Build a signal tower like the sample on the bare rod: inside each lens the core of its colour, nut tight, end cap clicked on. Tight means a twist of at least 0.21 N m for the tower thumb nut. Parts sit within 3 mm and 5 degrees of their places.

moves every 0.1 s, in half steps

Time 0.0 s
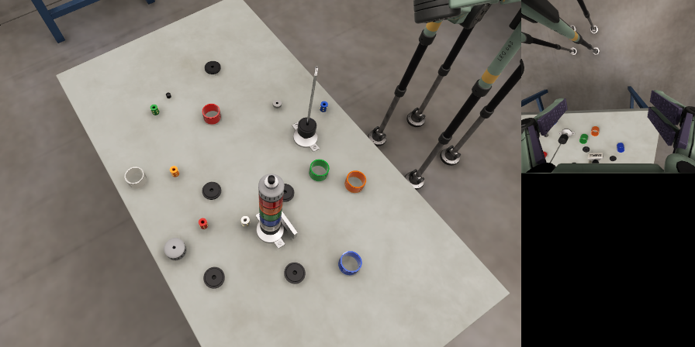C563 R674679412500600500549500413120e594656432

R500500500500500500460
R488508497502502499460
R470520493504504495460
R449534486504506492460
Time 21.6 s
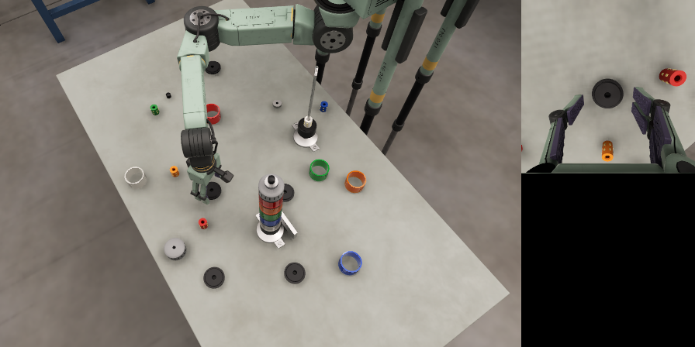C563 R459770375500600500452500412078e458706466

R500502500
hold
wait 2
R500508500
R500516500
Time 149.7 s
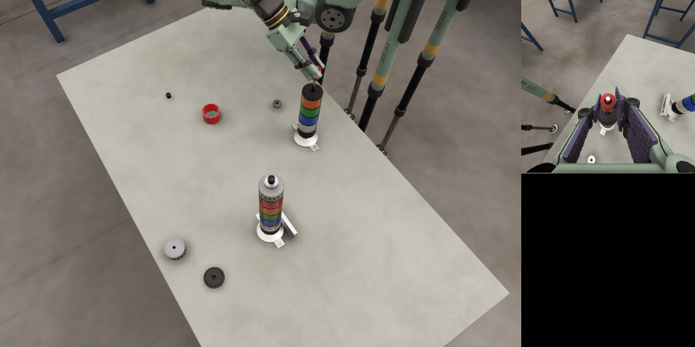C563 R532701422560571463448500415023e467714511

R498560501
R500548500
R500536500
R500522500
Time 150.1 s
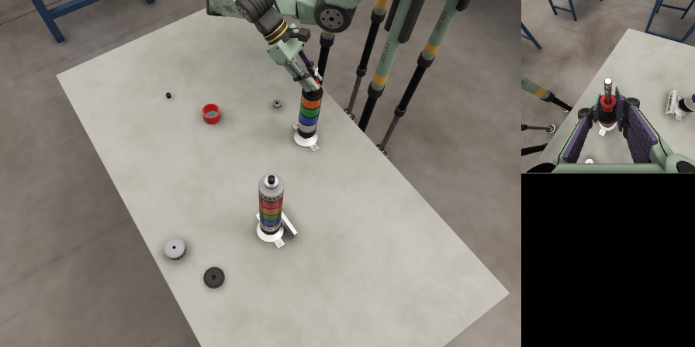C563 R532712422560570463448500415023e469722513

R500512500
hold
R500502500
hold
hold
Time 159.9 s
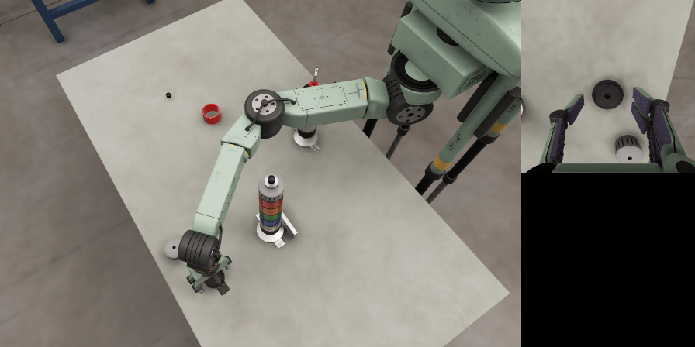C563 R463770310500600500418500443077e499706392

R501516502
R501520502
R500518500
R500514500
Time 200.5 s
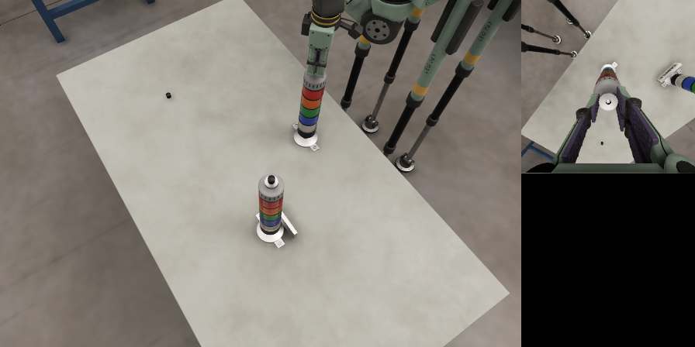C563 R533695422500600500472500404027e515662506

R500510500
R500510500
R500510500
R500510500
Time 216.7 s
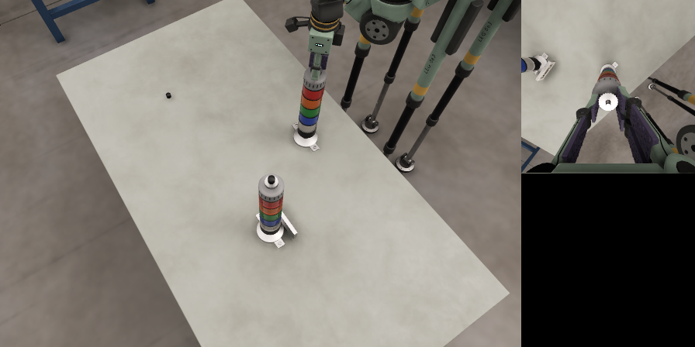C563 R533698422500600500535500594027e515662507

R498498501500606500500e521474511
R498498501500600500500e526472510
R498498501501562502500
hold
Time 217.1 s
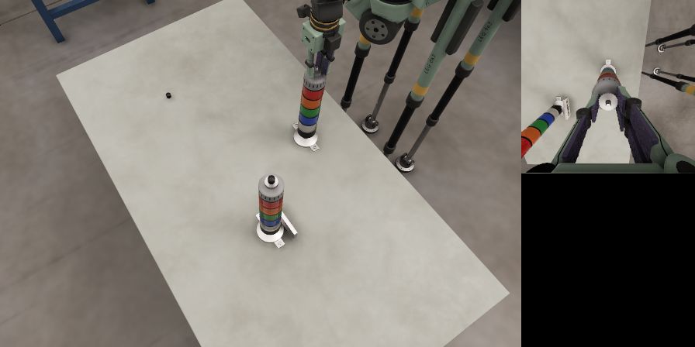C563 R533698422500600500585500552027e520657509

hold
R498498501500500500500
R498498501500492500510
R500498500500456500509
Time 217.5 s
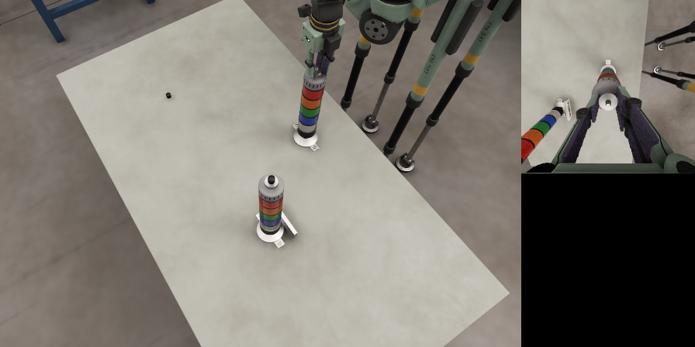C563 R533698422500600500585500553028e520657509

R501498502500416500500e450556475
R500500500500394500500
R500502500501392502500
R500502500501394502500e471538472
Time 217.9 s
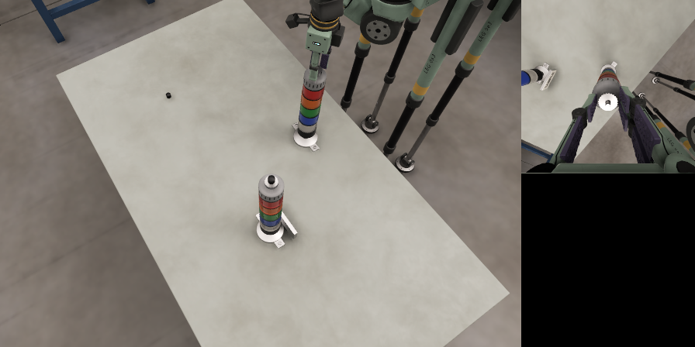C563 R533698422500600500530501596036e509670503

R500500500502396499500e491510489
R500500500502396499500e503496500
R500500500500394500500e500500500
R500500500500392500500e500500500
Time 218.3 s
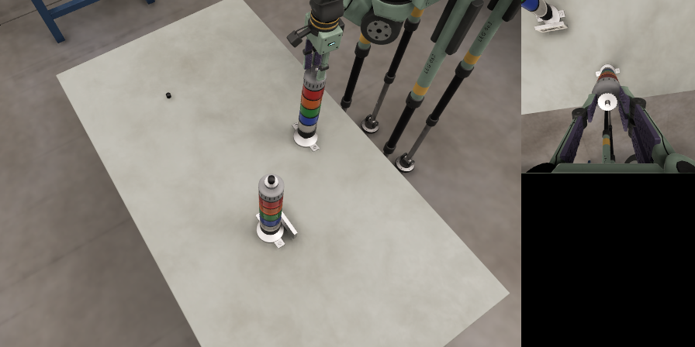C563 R533698422500600500452500588036e508671502

R502500499500394500500e504494502
R500500500500392500500e500500497
R500500500500394500500e499502498
R500500500500396500500e503496500
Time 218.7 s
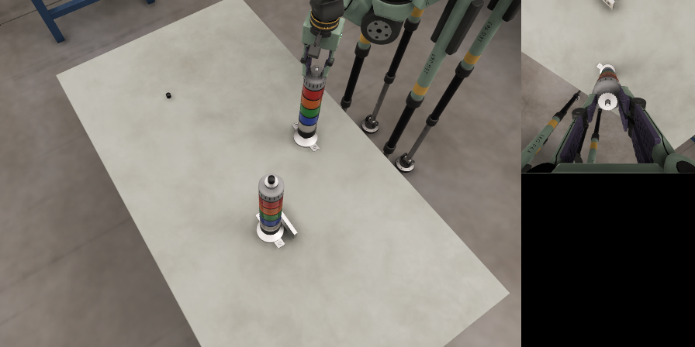C563 R533698422500600500404500527036e508671502

R500500500500394500500e500500500
R500500500500392500500e499502498
R500500500500392500500e502498499
R500500500500392500500e500500497
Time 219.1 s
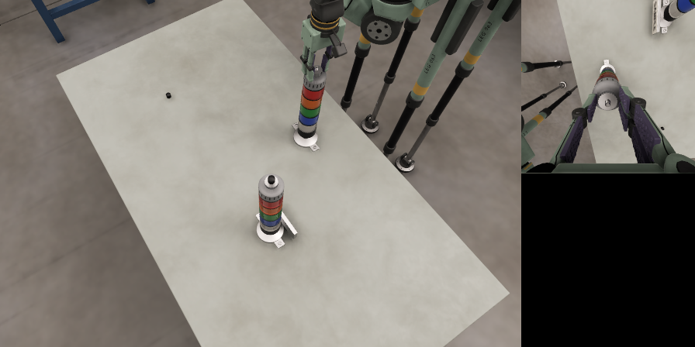C563 R533698422500600500414500450036e508671502

R500500500502392499500e500500500
R500500500502394499500e502496503
R500500500500394500500e499502498
R500500500500394500500e497504500
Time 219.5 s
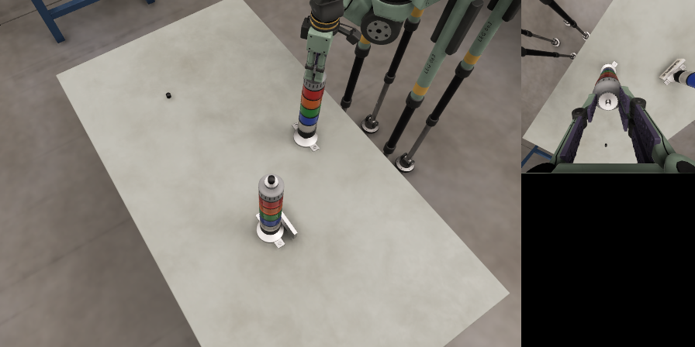C563 R533698422500600500477500403036e508671502

R500500500500394500500e501498502
R500500500500392500500e500498500
R500500500500392500500e499500498
R500500500500396500500e501498502
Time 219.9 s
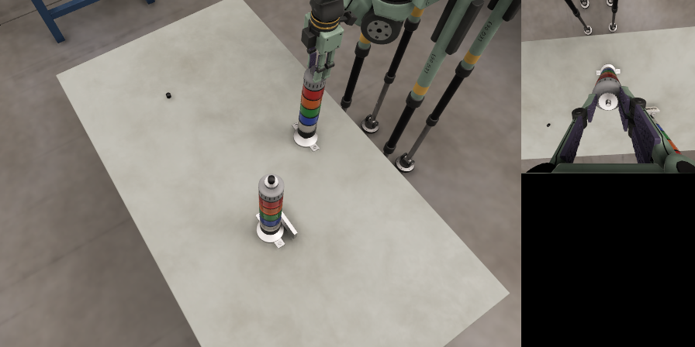C563 R533698422500600500554500416036e507671502

R500500500500394500500e505494504
R500500500500394500500e500500500
R500500500500410500487e495508494
R500500500500482500500
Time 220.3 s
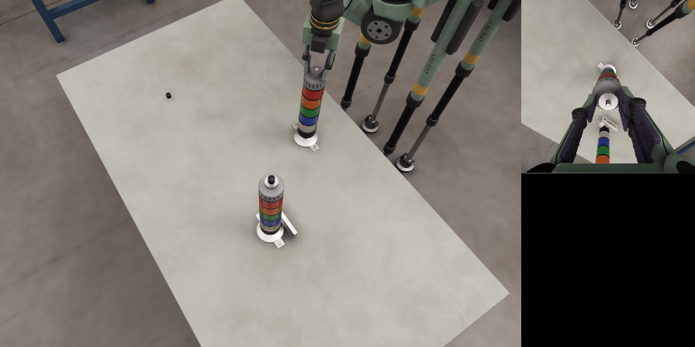C563 R533698422500600500597500476036e507672501

R500500500500562500500e534454527
R501500502500600500500
R501500502500608500500e536456523
R500500500500606500500e512486506
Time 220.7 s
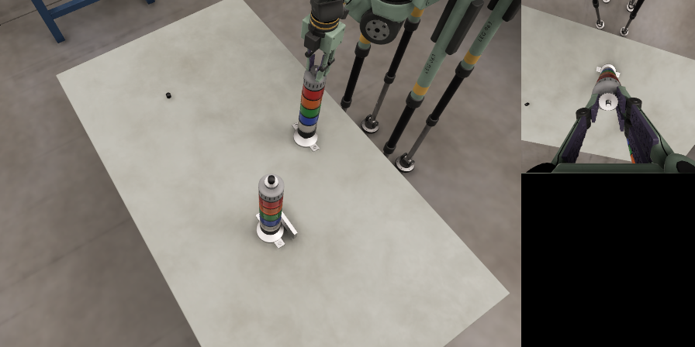C563 R533698422500600500566500425027e515662507

R500498500501606502494e504494502
R500498500501604502500e500498500
R500498500500606500500e496502498
R500498500500604500500e503496500
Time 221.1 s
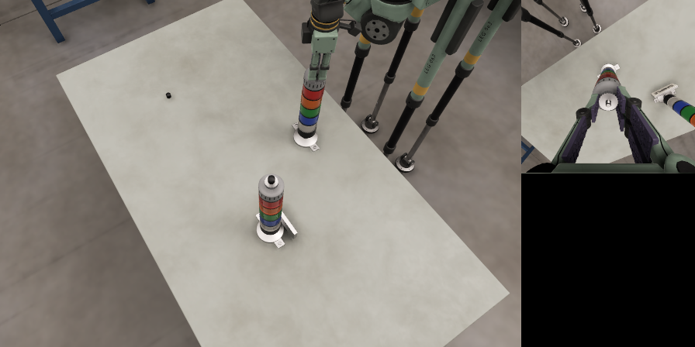C563 R533698422500600500493500400027e515662507

R500498500500608500500e504496502
R500498500500608500500e500502500
R500498500500604500500e500498500
R500498500498606501500e503496500
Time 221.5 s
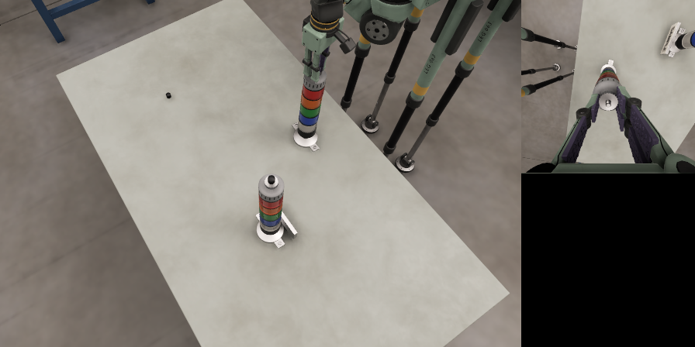C563 R533699422500600500423500436027e515662507

R500498500500606503500e500500500
R500498500500606500500e498504497
R500498500500604500500e496504498
R500498500500606500500e500498500
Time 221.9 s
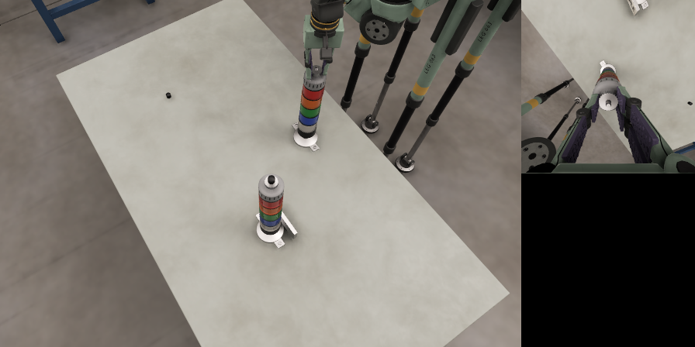C563 R533699422500600500401500511027e515662507

R498498501500606500500e500500500
R498498501500606500500e496504498
R498498501500604500500e503496500
R498498501501608502500e506492501
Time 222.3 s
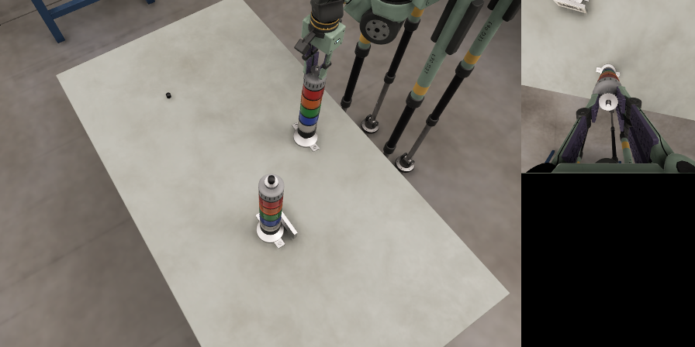C563 R533699422500600500437500578027e515662507

R498498501501610502500e500500500
R498498501500608500500e500500500
R498498501500606500500e504496502
R498498501501606502500e501498502
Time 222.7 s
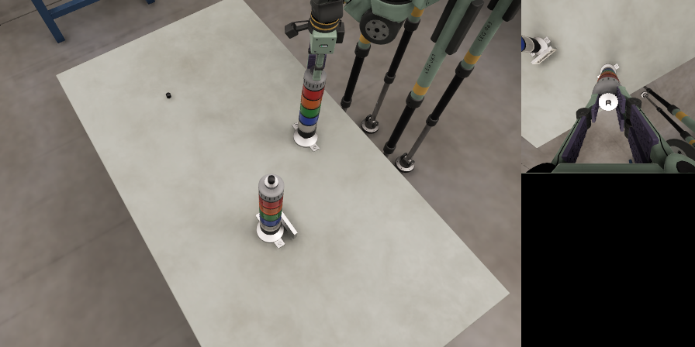C563 R533699422500600500513500599027e515661507

R498498501501608502500e503496500
R500498503501606502500e517480509
R500498503500600500500
R500498503500562500500
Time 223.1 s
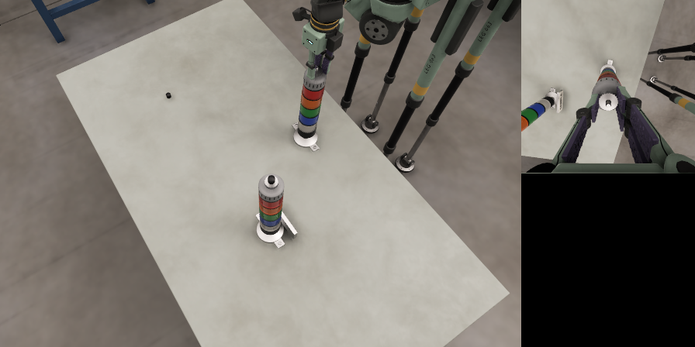C563 R533699422500600500579500561027e519657509

R501498502501524502500
hold
hold
R500498503500454500510e469534489
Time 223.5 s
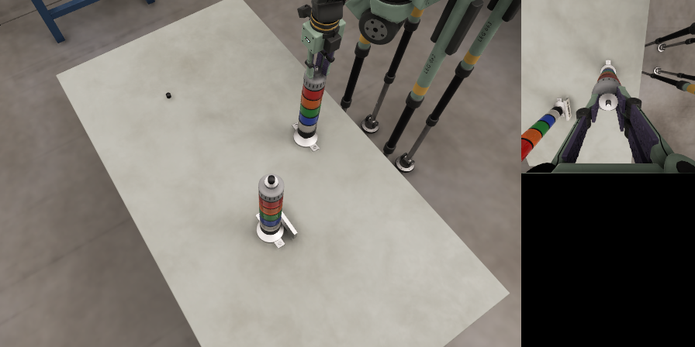C563 R533699422500600500585500552027e521655510

R500498503500410500509
R500498503500394500500
R502500499500392500500e445568459
R500502497502392499500e460552465
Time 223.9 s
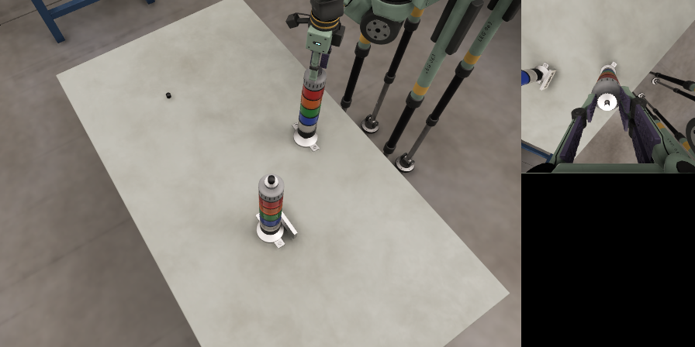C563 R533698422500600499529501596037e510669504

R499502498503394500500e486518485
R501500502501394502500e501496502
R503498500500392500500e499500498
R500500500500394500500e499502498
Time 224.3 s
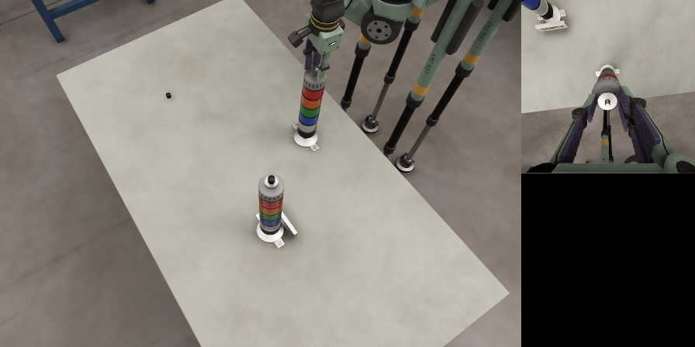C563 R533698422500600500451500587036e508671502

R499502498500396500500e499504498
R500500500500394500500e499502498
R500500500502394499500e501498502
R500500500502392499500e502494503
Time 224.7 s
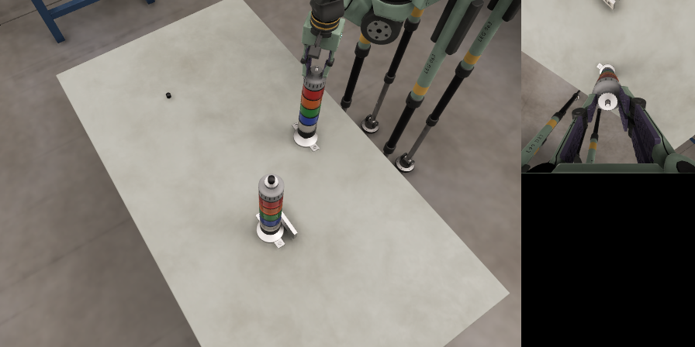C563 R533699422500600500403500525036e508671502

R500500500500396500500e500500500
R500500500500392500500e500500500
R500500500500396500500e498504497
R500500500500396500500e499502498
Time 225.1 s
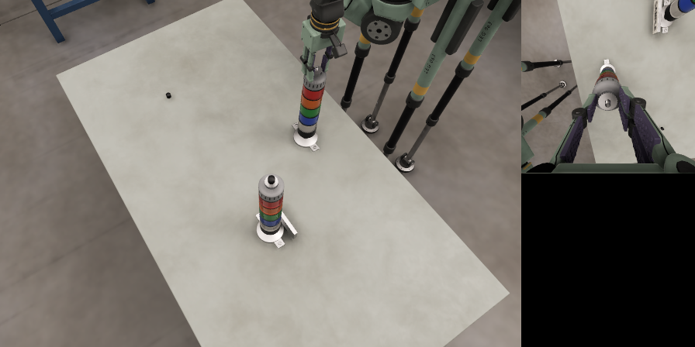C563 R533699422500600500414500449036e508672502

R500500500500392500500e502496503
R500500500502396499500e501498502
R500500500502394499500e499502498
R500500500500394500500e501498502
